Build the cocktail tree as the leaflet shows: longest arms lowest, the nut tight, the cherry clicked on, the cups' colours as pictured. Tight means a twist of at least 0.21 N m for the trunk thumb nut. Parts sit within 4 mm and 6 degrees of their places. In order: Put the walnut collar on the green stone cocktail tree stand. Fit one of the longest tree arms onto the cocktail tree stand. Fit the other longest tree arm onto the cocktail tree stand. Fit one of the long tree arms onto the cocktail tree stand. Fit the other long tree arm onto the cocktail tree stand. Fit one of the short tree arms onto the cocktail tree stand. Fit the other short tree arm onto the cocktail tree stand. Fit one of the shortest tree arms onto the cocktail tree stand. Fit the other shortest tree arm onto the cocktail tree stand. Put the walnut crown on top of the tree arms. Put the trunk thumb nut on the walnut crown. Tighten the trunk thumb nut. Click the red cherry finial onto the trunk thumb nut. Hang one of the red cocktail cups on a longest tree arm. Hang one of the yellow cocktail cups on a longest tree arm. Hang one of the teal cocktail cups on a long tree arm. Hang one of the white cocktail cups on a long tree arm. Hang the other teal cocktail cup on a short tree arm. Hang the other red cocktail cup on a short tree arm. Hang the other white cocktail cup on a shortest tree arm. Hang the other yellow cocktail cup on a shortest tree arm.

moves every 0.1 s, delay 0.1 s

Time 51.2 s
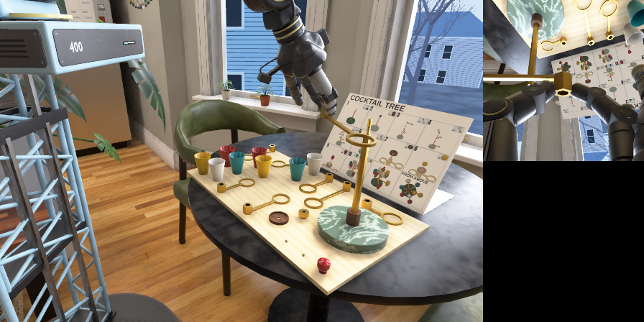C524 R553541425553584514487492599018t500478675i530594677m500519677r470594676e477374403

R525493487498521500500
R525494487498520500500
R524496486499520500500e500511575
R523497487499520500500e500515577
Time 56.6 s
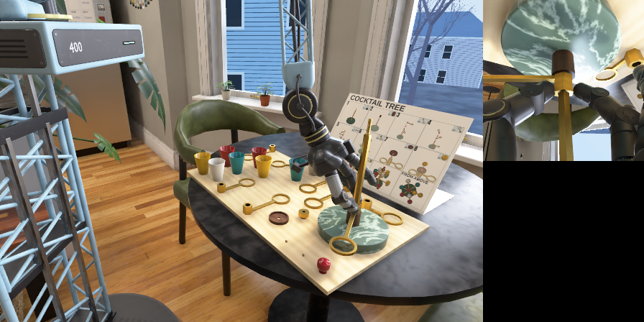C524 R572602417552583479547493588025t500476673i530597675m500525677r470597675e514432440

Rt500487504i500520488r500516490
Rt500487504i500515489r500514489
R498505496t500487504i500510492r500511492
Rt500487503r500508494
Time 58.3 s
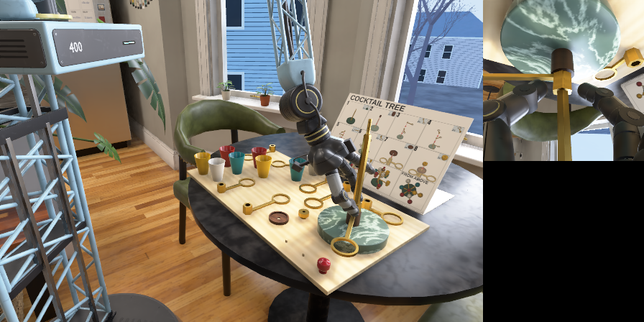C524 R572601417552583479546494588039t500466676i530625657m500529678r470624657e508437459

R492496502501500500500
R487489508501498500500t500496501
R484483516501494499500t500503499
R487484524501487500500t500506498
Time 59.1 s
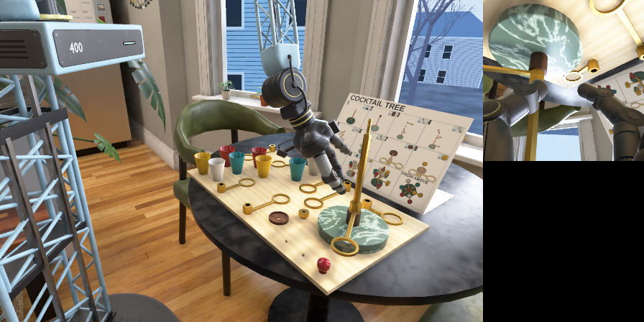C524 R565593432556583494521493598039t500467676i530625657m500529678r470624657e501428463

R509496529501473501500
R510497528501473500500
R510499527501472500500
R512499525501472500500
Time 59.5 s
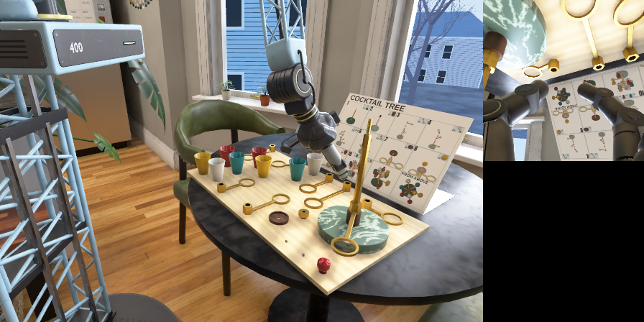C524 R568590446553583515482493598038t500468676i530625657m500529678r470624657e504424456

R513500522501473501500
R514501521501473501500
R515502520502472500500
R516503517502472500500e508514495
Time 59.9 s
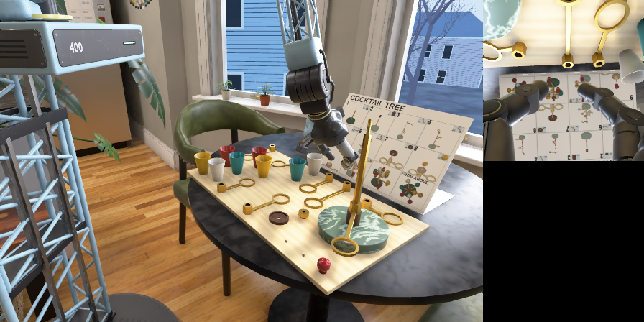C524 R573590458541583537441493580038t500468676i530625657m500529678r470624657e510424443

R516504514501473501500e507519503
R515505512500473501500e508522504
R515505509501473500500e508525507
R514507505501473500500
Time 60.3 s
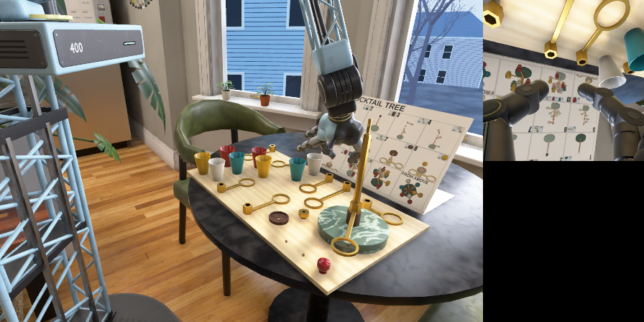C524 R578591465525583549416493554038t500468676i530625657m500529678r470624657e513429440

R513509504501473500500
R512510501500474500500
R512511498500474500500
R512513497500473500500
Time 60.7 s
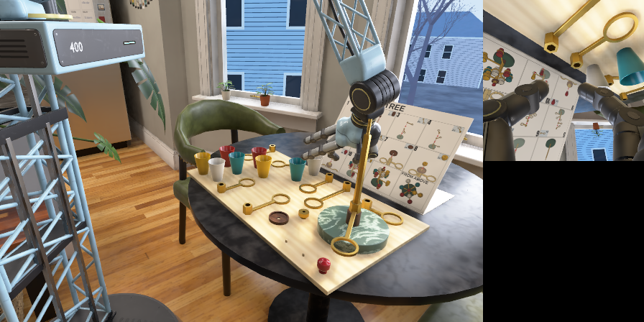C524 R583594468503583555402493517038t500468676i530624657m500529678r470624657e517441439

R512514495501473500500
R511515493501474500500
R510514491500474500500
R510514492500475500500
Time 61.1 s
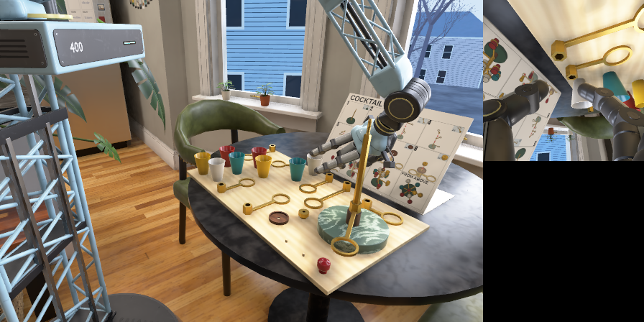C524 R588600466479583551404493472038t500468676i530624657m500529678r470624657e522463437

R509513492501478499500
R506511493501485499500
R503506495500491500500
R501503497500496500500
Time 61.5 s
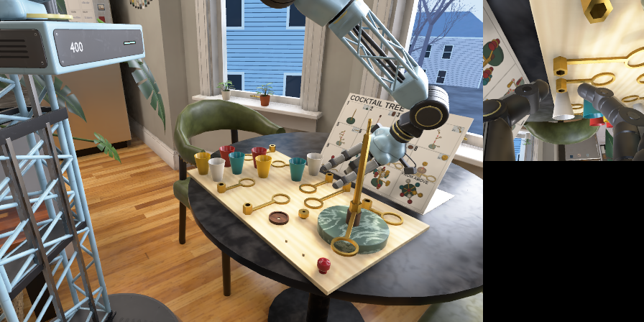C524 R591605463466583543415493447038t500468676i530624657m500529678r470624657e523476435

hold
hold
hold
hold
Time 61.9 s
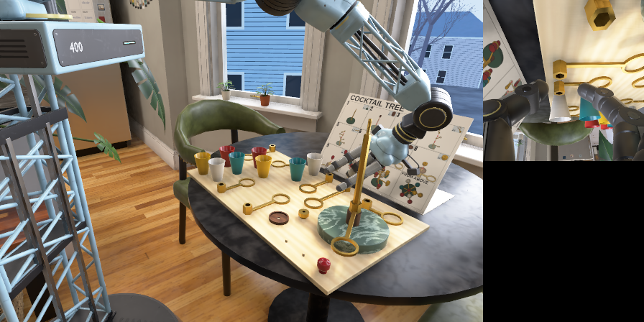C524 R592605463464583542417493444038t500468676i530624657m500529678r470624657e523478434

hold
R498500499
hold
hold
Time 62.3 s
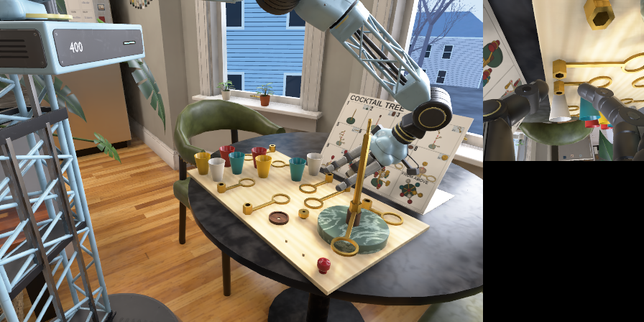C524 R591605463465583542417493444038t500468676i530624657m500529678r470624657e523478434

hold
R498504502
R496509506
R493516511500499500500
R492521514
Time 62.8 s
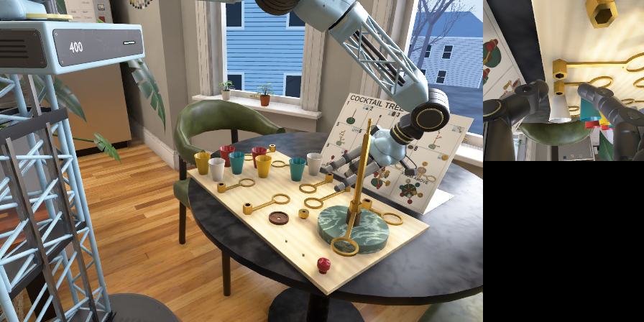C524 R590607465464583542417493444038t500468676i530624657m500529678r470624657e522480436

R494522512
R495520507
R497516502
R499510500
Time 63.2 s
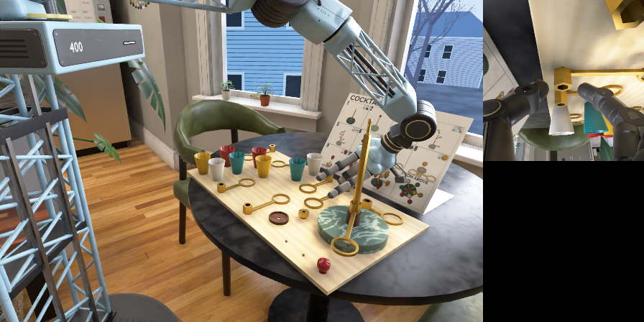C524 R588615469464583542418493443038t500468676i530624657m500529678r470624657e522485437

R499505498
R499501499
hold
hold
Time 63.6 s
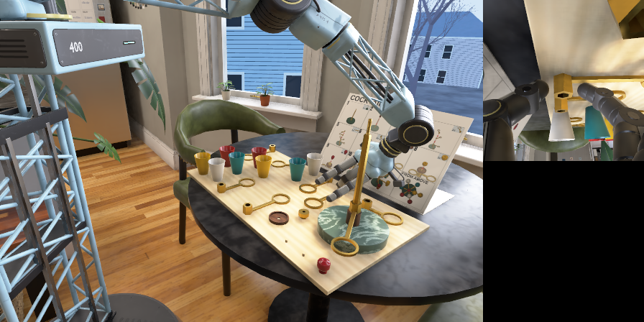C524 R588618469464583542418493444037t500468676i530624657m500529678r470624657e521488437

R500501498t500502500m500498500
Rt500505500m500495500
Rt500508500m500491500
Rt500510500m500489500
Rt500506498i500499501m500490497r500499501
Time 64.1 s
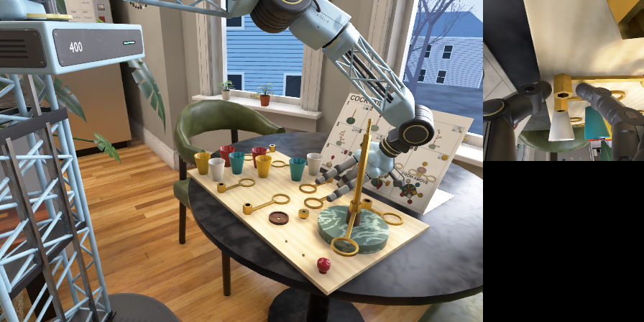C524 R588618469464583542418493444026t500475676i530624657m500524678r470624657e521488437

Rt500514495i500495504m500478491r500496504
R499502499t500521491i500493506m500469485r500493506
Rt500521491i500493506m500470486r500492507
Rt500522491i500492506m500468485r500492506
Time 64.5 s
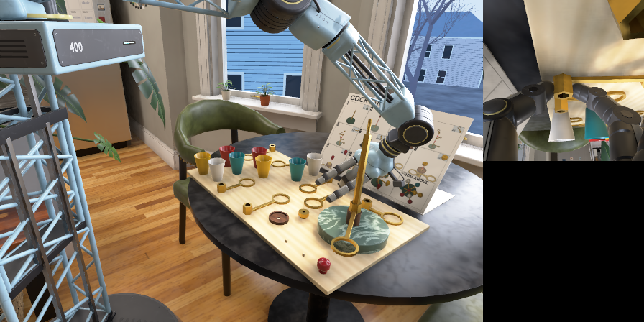C524 R588618469464583542418493444018t500478675i530619662m500519676r470619662e521488437

Rt500517494i500492506m500475490r500492506
Rt500512496i500492506m500482494r500492506
R499498499t500509497i500492505m500487496r500492505
R499493499t500511496i500493505m500484494r500493504
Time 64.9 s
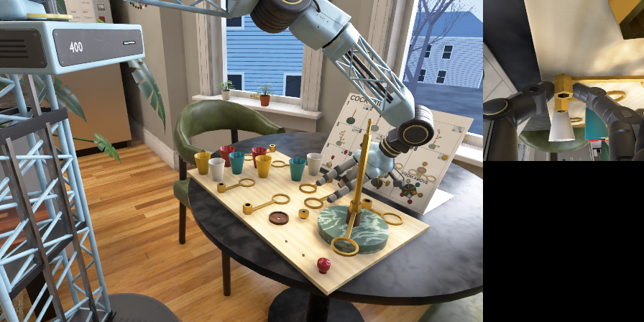C524 R588618469464583542418493444018t500478675i530611668m500519677r470611668e521488437

R499482498500502500500t500510497i500496503m500485495r500496502
R499473497500505500500t500508497i500496502m500487495r500495503
R499468496500511500500t500509497i500501499m500486495r500494503
R498468495500518500500t500508498m500488496
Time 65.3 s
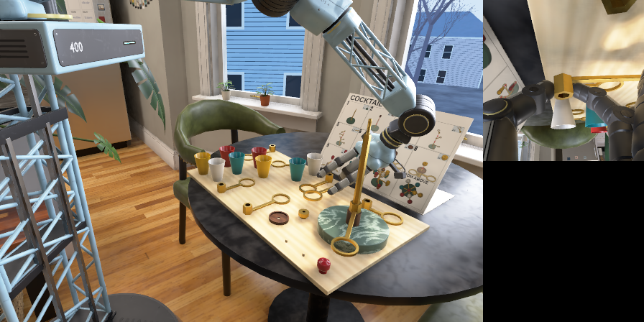C524 R588609469467584544415493448019t500478675i530603674m500520677r470604673e522479439

R498469494500523500500t500509497m500487495
R497471493500526501500t500511496m500484494r500497501e493454509
R496474491500527501500t500513495m500481492r500497501
R496475490500528501500t500514495m500478491r500497501
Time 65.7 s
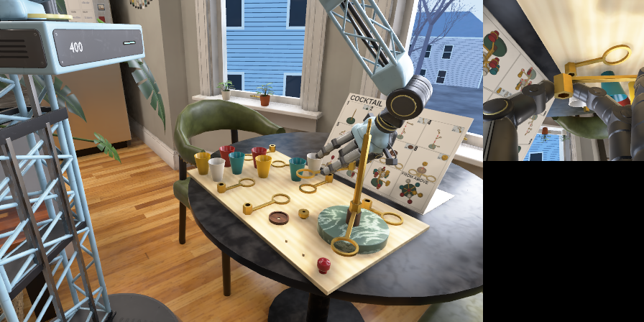C524 R587596467484583553402493482019t500478675i530602674m500520677r470598675e520456439

R496476491500528501500t500516494m500476490r500498501
R495478491499527500500t500518493m500473488
R495480490499527500500t500517493
R495480490500527501500m500474488r500499500
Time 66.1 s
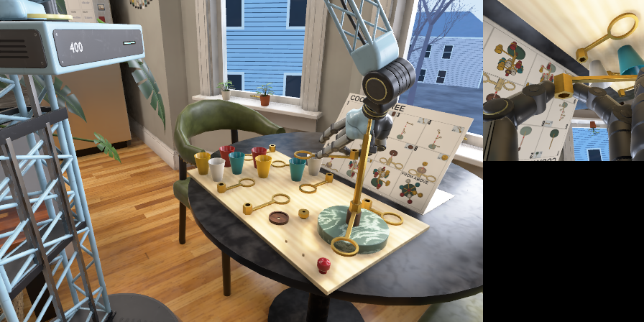C524 R586586463507583555403493523018t500478675i530602674m500519677r470595676e516437437

R495480489500527501500
R495481489499527501500
R494482490499527500500
R494483489499527500500
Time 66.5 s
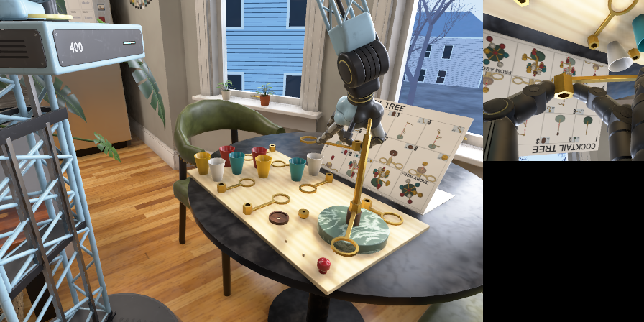C524 R585577459528584547421493560018t500478675i530602674m500519677r470594676e510421437

R494484488500528500500
R495484489500528500500
R495484489499527501500e477485538
R495484489499527501500e475487543
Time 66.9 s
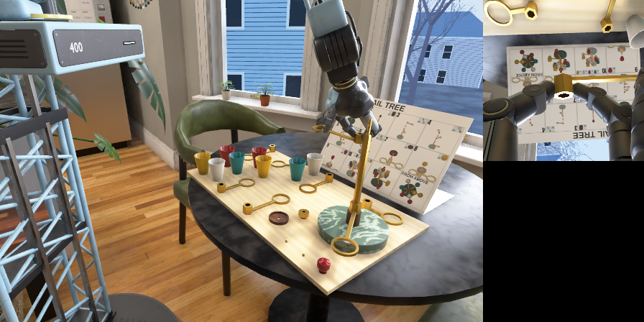C524 R583569453546584530456492590018t500478675i530602674m500519677r470594676e500408443

R496484489499528500500e475490544
R496485488499528500500
R497485488499528500500
R498485488499528500500
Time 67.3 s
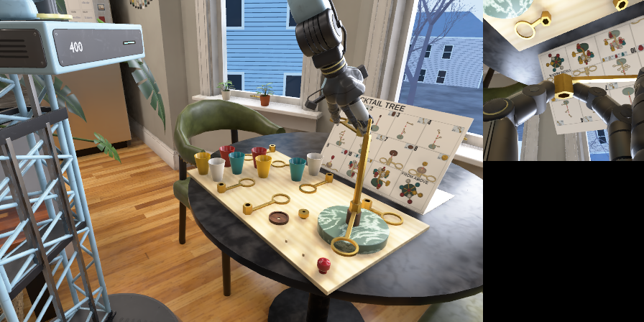C524 R581562448554584508497492600018t500478675i530602674m500519677r470594676e491402454

R499484489499528500500
R499485489499528500500
R499486489498528500500
R499486490498528500500
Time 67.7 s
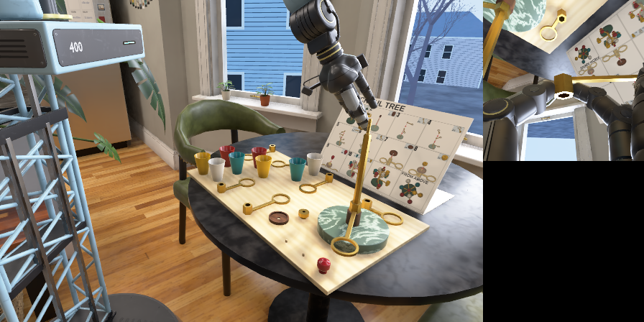C524 R580555443552584486537493592018t500478675i530602674m500519677r470594676e482400464

R499486489499528500500
R499486488499528500500
R500487488499528500500
R501487489499528500500
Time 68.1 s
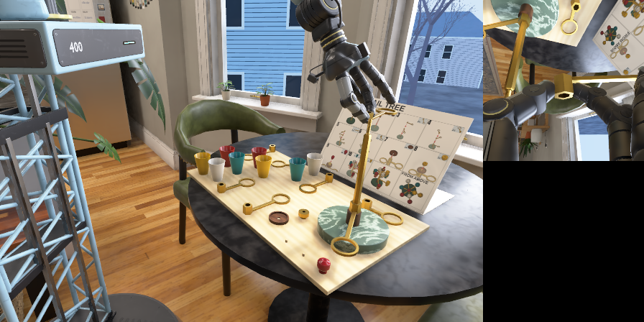C524 R579550439543584468568493573018t500478675i530602674m500519677r470594676e478401471

R500488488498527500500
R500489487498527500500
R500490488499528500500
R501492487499528500500
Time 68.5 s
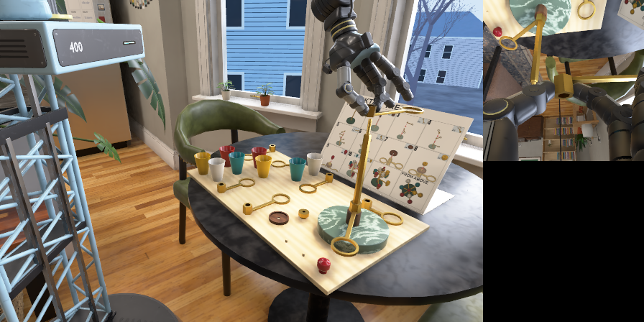C524 R578544434527584453592493539018t500478675i530602674m500519677r470594676e476406478

R501492486499528500500
R500492486499528500500
R499492486500528500500
R499494485500528501500
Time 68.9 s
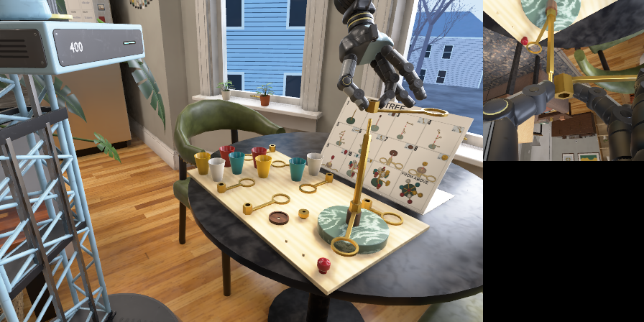C524 R577541429505584446600493498018t500478675i530602674m500519677r470594676e481413479

R500495485500527501500
R499497485500527500500
R498496486500528500500
R497497485500528501500
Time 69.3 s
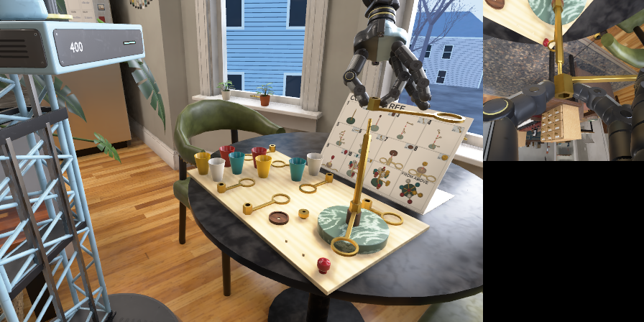C524 R576538423483584448591493458018t500478675i530602674m500519677r470594676e489420475

R498498485500528501500e519527492
R498499485500527500500e517525492
R498501488500523500500e514522493
R498506490500517500500e511520496
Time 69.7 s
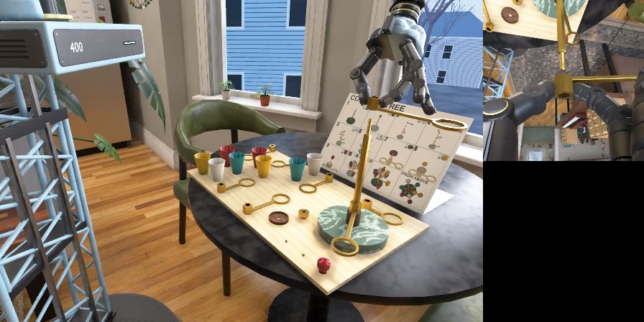C524 R575537419464584459567493426018t500478675i530602674m500519677r470594676e498427468

R499508493500510500500e507518502
R499508496500505500500
R499505497t500511496m500482493r500499501
R500503498501500500500t500506498i500505497m500490496
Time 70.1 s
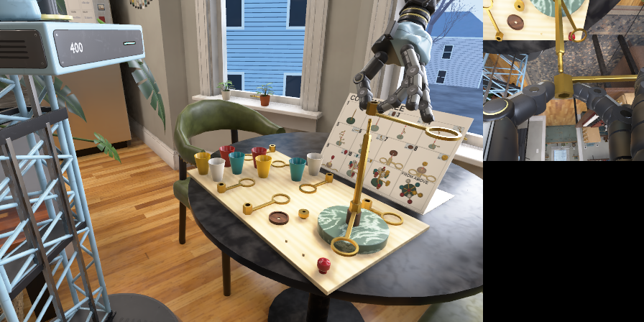C524 R574539417458583464556493417018t500478675i530602674m500520677r470594676e503431463

hold
Rm500489496
Rm500488496
R499502499500499500500
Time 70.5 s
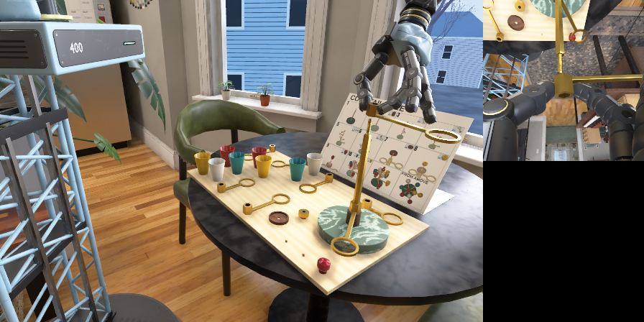C524 R574540417458584465556494417019t500478675i530607671m500520677r470594677e503431463

R498504500499498500500t500507498i500501499m500487496r500501499
R497509500499497501500
R497513499499496501500
R498517498
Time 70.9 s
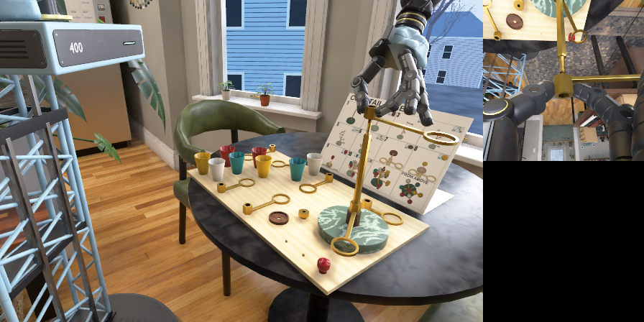C524 R573542417458583463559493419019t500478675i530604673m500520678r470594676e502432464

R499519498
R499520498m500489496
R500519499t500507498
R500517499
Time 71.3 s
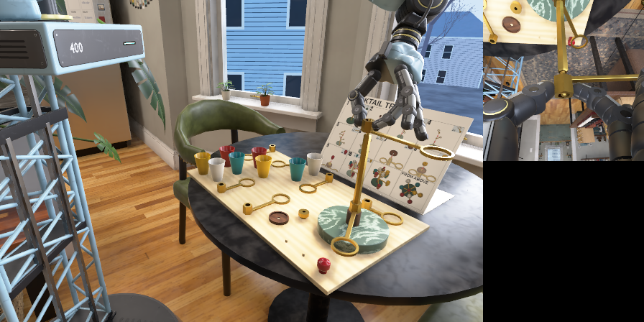C524 R573550417459583462560493420019t500478675i530603673m500520678r470594676e504436465

R499516499
R499518499t500507497
R499521498t500509497m500485495
R499533500t500512495m500481493e501528513
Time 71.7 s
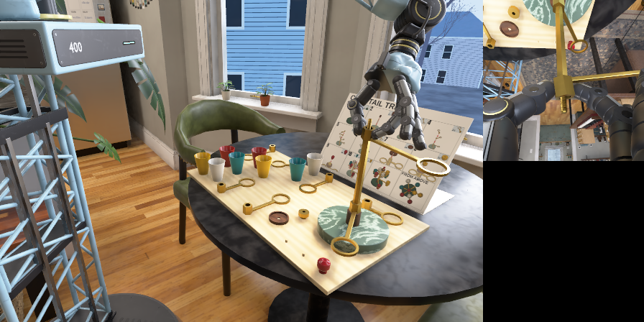C524 R573555416459583461560492420019t500477675i530603673m500520675r470594676e505440465

R499546501t500517494m500474491r500501500e503535512
R502503499500500500500t500522491m500471490
R503502500m500472493
Rr500499500
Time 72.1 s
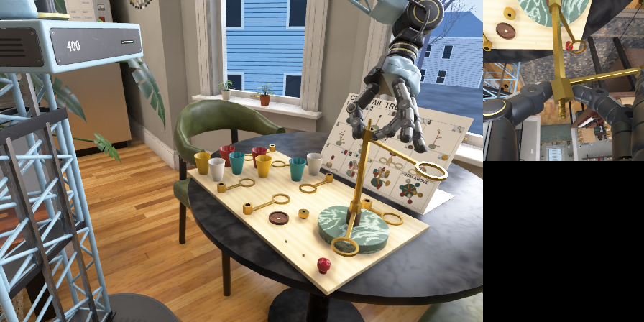C524 R574556416460582460559490420020t500475675i530603673m500519672r470596676e506442466

Rm500472490
hold
R501505498
R500504498
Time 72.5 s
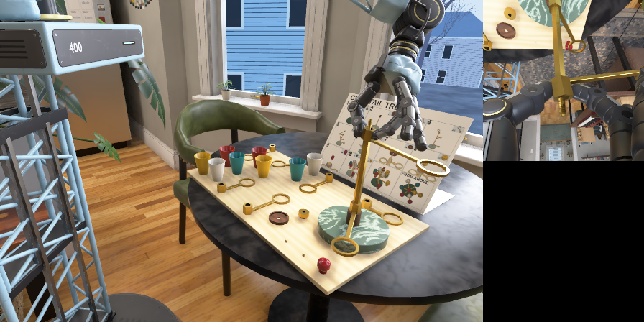C524 R574555416460582459559490420019t500476675i530603673m500518675r470594676e505441466

R500503498
R500502499
R499501499
R499500499501500501500t500525490m500469486
R500500498502500502500
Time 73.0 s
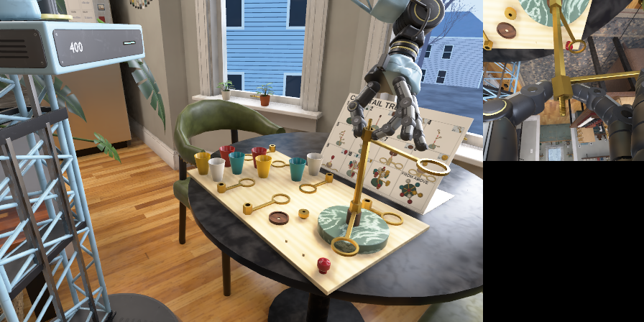C524 R574555417460582460560490420019t500476675i530603673m500518675r470594676e505440466

R500498498503500502500m500468485
R500495498
R499492498
R500491498
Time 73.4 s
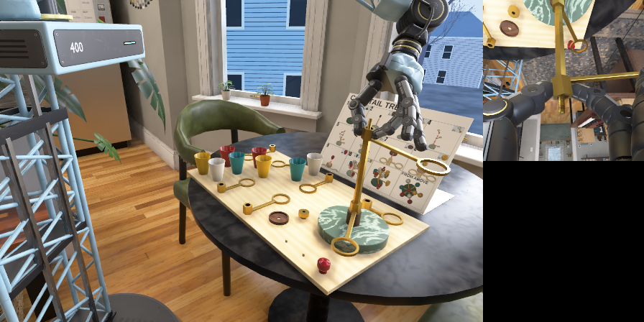C524 R574554416458582461560493420018t500476676i530603673m500518676r470594676e506440464

R500494499t500520492i500504497m500474488r500499501
R500497499t500514495i500503498m500482493r500496502
R500498499t500510497m500488496r500497502
Ri500505497m500487496r500499500
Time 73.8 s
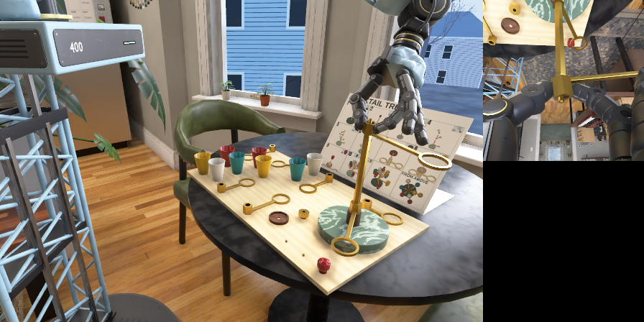C524 R574551416458582462560493420019t500476676i530602674m500518676r470593677e505438464

Rr500501499
hold
hold
hold
Rt500509497r500502500
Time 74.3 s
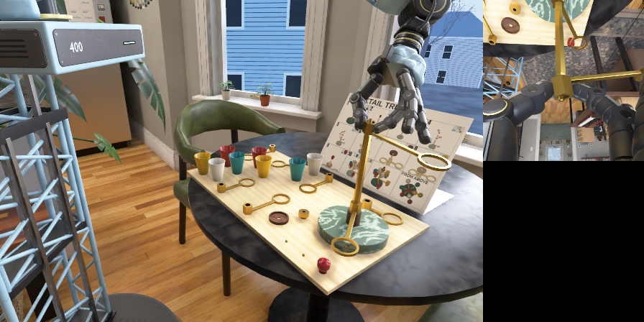C524 R574550416458582462560493420020t500476676i530606671m500519677r470594676e505437464

R500501498
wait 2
R500503500492500498500
R501504503486499497500i500501499m500487495
R501504504489499498500t500511497m500487495
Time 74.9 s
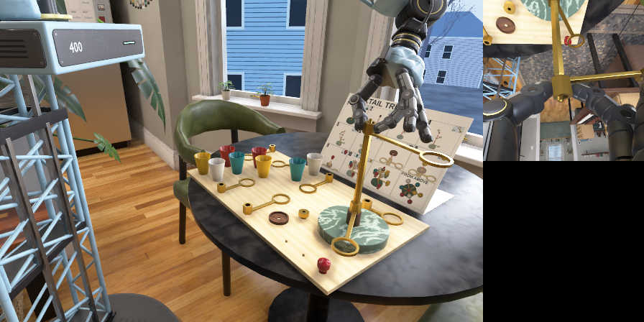C524 R574551416459580456560487421020t500475676i530607671m500518677r470595676e504439466

Rt500513496m500483493
Rt500515495m500480492
Rt500509497m500488495r500499500
hold
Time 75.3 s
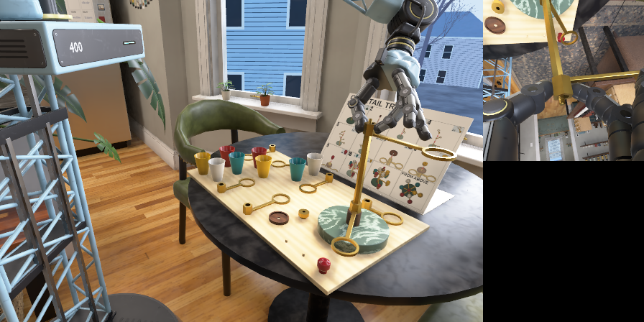C524 R574551417461578451560481422019t500476676i530603674m500518677r470595677e502442471

hold
R499502498
R499504499
R500506500
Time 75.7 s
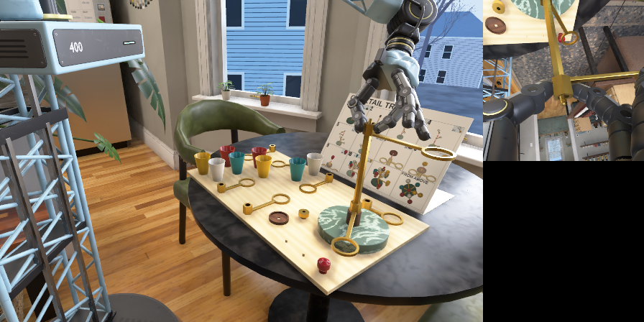C524 R574552417461578451560481422020t500476676i530603674m500519677r470594677e502443471

R500507499499499500500
R499509498
R500510499500499499500m500487495r500501500
R500510499
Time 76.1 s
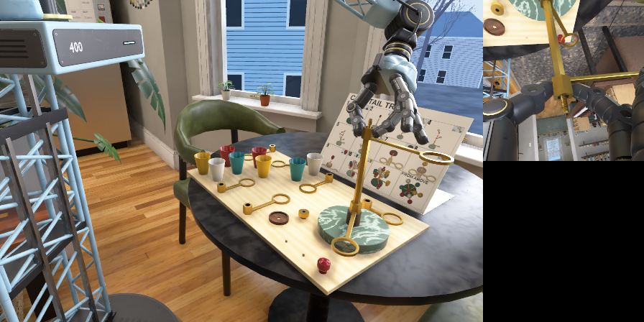C524 R574555417461577449561480423020t500476676i530603674m500518677r470594677e502444472

R500509499
R500509499500499500500
R500509499
R500507499t500511496m500484493
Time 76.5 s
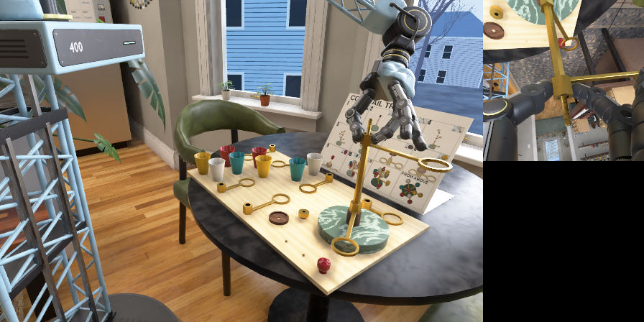C524 R574559417462577449561480424020t500476676i530603674m500519677r470595676e503447472

R500505499t500509497m500487495
hold
Rt500511496m500483493
Rt500509497m500486494
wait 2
R500505499
